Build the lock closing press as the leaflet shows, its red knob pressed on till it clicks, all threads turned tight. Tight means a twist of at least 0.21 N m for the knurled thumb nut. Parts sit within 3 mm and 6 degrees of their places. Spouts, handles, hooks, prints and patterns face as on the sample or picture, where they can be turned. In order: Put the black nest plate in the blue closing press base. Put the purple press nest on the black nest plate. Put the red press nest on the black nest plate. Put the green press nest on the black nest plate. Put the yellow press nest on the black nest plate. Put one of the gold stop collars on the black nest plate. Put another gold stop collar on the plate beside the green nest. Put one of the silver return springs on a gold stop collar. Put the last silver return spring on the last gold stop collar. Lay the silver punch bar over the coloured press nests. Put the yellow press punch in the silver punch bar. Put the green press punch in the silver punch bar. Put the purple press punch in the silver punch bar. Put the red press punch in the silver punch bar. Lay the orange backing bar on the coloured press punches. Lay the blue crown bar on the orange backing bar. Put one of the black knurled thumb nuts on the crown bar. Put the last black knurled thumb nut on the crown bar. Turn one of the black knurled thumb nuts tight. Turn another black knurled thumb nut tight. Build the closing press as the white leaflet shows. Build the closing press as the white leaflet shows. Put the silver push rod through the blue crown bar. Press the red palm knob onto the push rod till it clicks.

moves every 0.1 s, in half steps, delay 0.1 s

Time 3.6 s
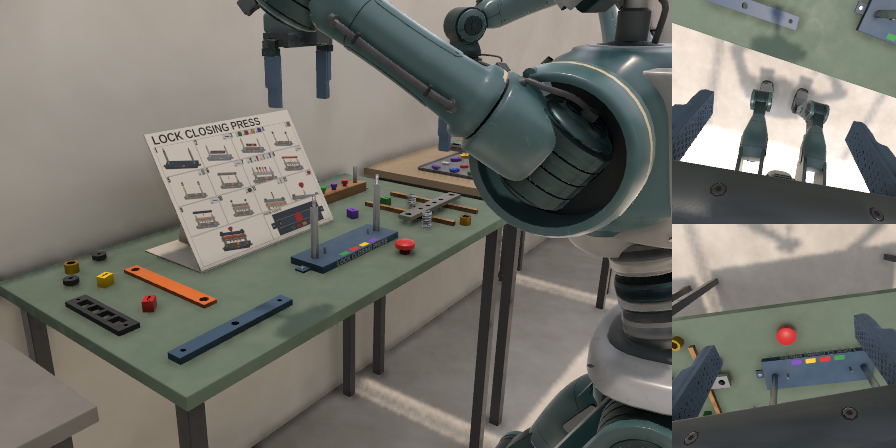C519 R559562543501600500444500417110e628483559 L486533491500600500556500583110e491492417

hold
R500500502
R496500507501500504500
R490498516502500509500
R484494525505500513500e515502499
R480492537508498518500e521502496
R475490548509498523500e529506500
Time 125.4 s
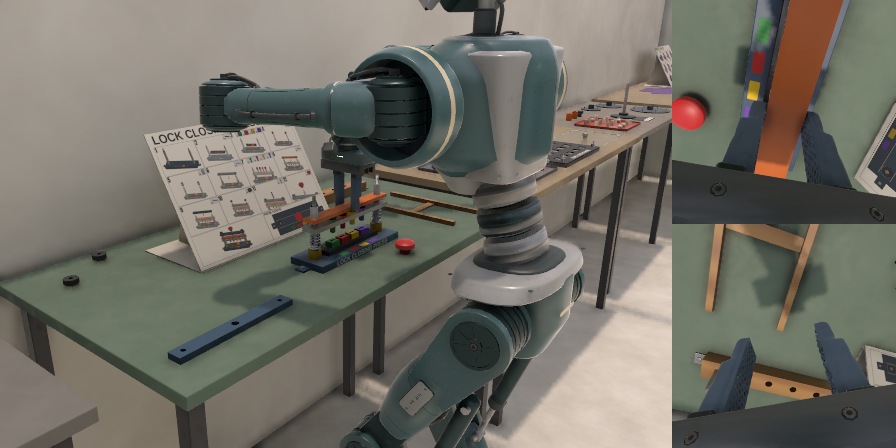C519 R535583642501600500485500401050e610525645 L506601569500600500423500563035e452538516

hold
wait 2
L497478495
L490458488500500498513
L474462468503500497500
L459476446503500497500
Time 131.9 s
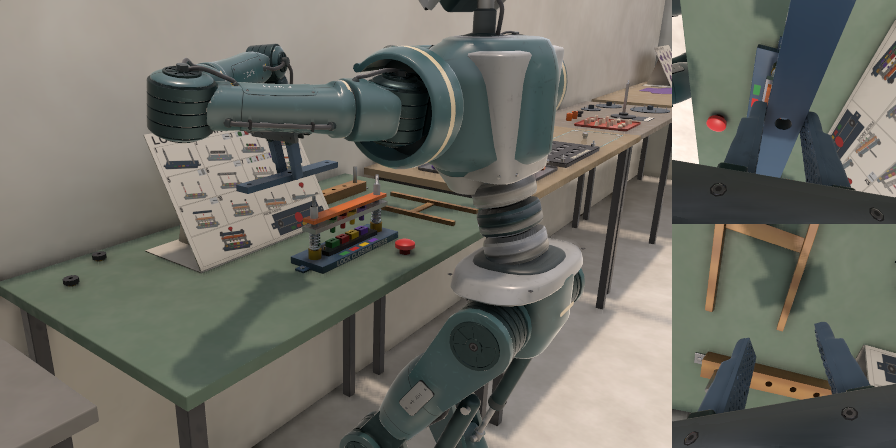C519 R535583642501600500485500401050e610526645 L479574539516597520422500563029e449527456

L569510578e483486615
L569514576e495492618
L570520575e504494613
L564526571
L546530553502502498500
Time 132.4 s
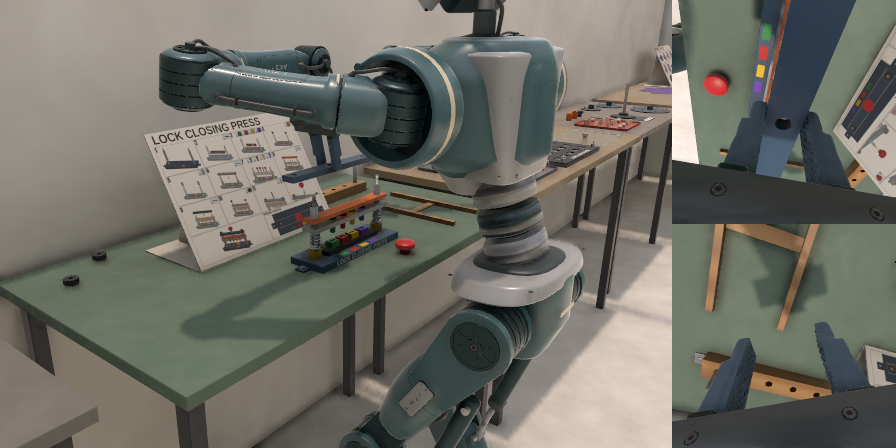C519 R535583642501600500485500401050e610526645 L499577560516597519422500563029e445523489

L526532530
L510520510
L502506502
hold
hold
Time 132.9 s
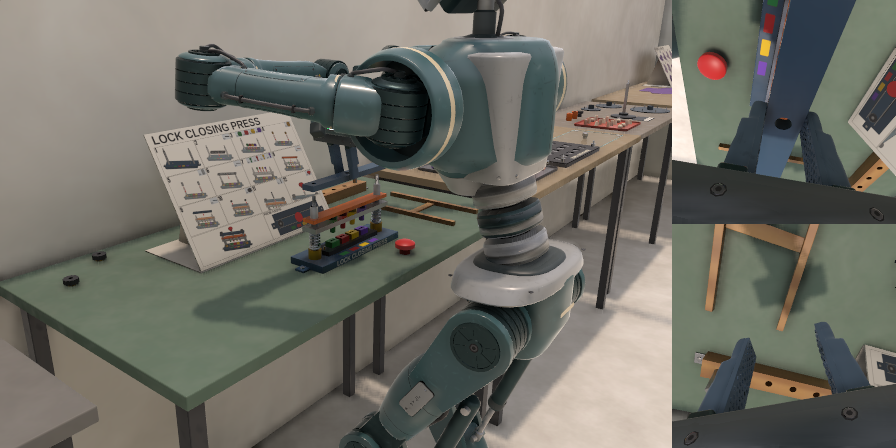C519 R535583642501600500485500401050e610526645 L506583568517597520423500564029e447526501

L498510500
L498522498500498500500
L500528498
L500526500
L500524500
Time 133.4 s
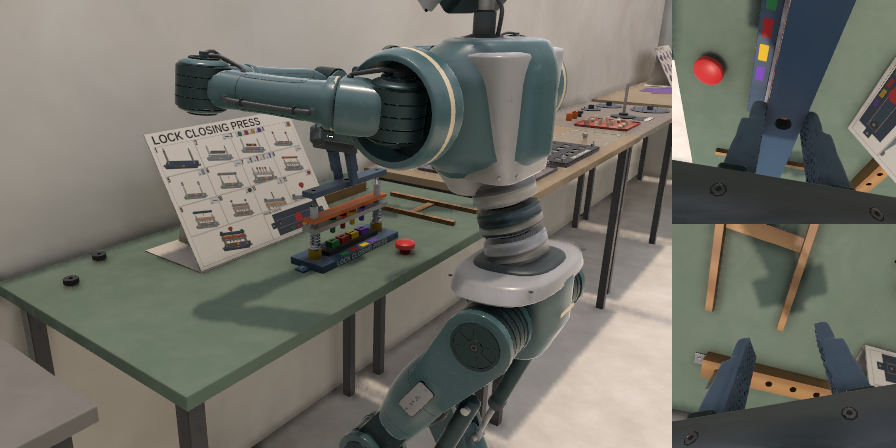C519 R535583642501600500485500401050e610526645 L506587568517597520423500563029e447528501

L500520500
L500512500
hold
hold
L500500500500500500510
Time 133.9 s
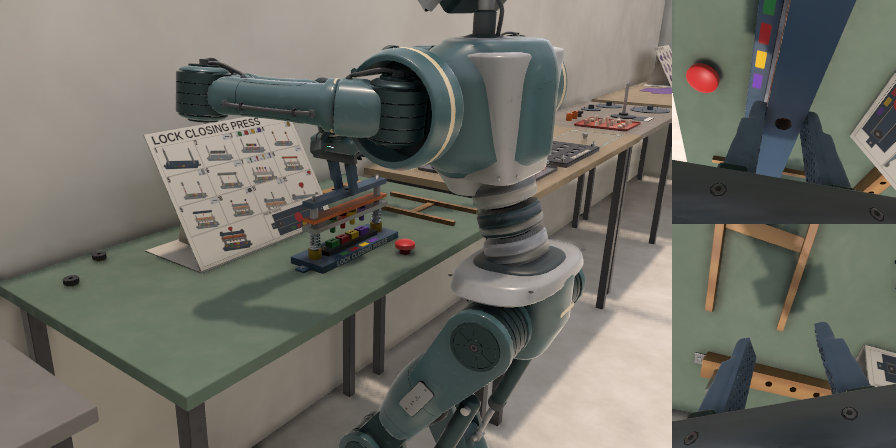C519 R535583642501600500485500401050e610526645 L505592568516597520423500563029e447530501

L500500500500500500508
hold
hold
hold
hold
L497476495
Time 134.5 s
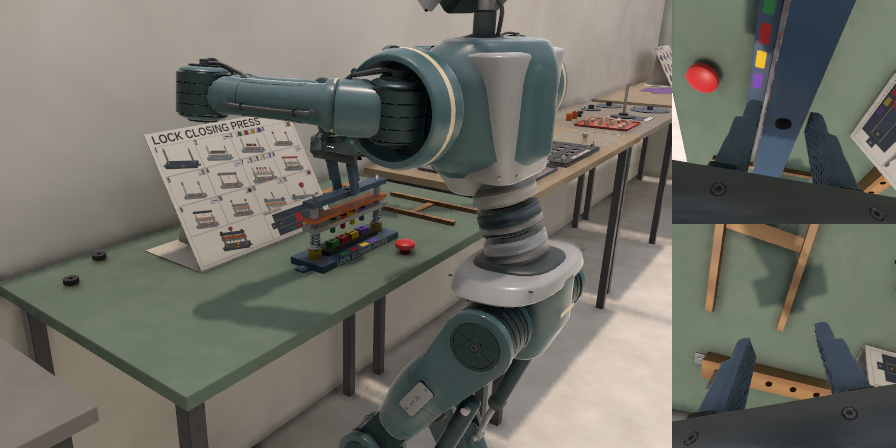C519 R535583642501600500485500401050e610526645 L505592568516597520423500563037e447530501

L488456489500502500513
L467458472500506502500
L447468452497508503500e489480428
L430474438495510503500e491486410
L421480430495510503500e496496397
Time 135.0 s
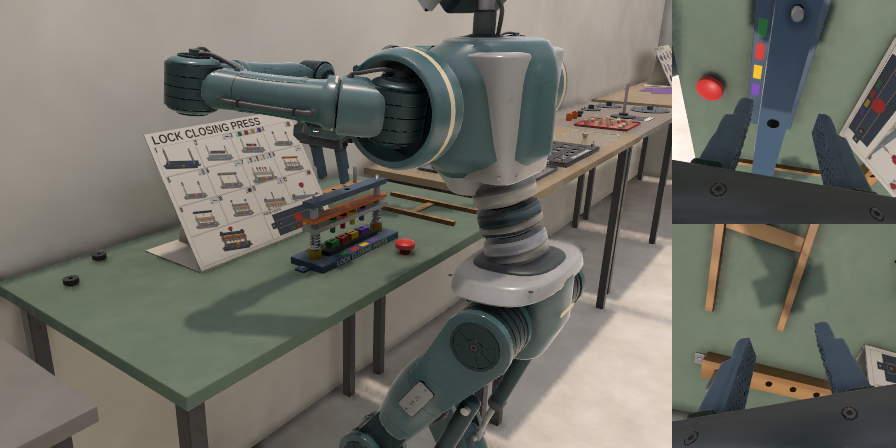C519 R535583642501600500485500401050e610526645 L496582560516597518425499567050e445526491

L418488427495510503500e503504394
L420492427495512503500e510508400
L419498429495512505500e515510405
L417504429495512505500e521512414
L417510429495512505500e524514417
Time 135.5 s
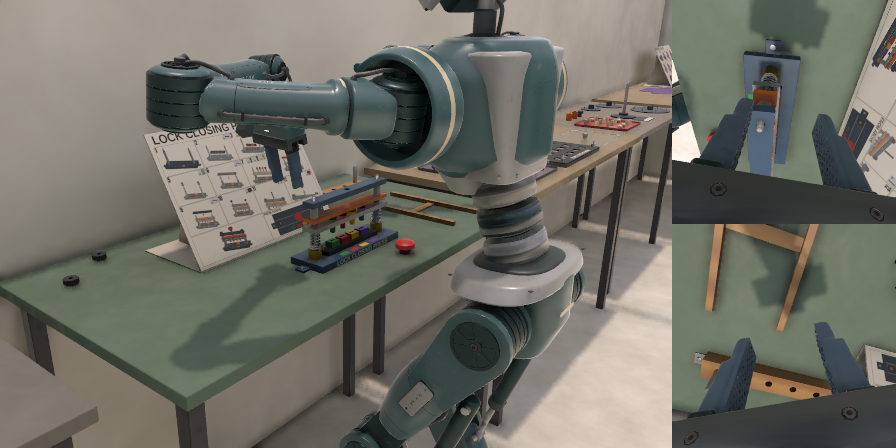C519 R535583642501600500485500401050e610526645 L474580540514598513433500574050e447527462

L417514429495510505500e527514424
L418518427495510505500
L417522429497512505500
L419522431497512505500
L419522429495510505500
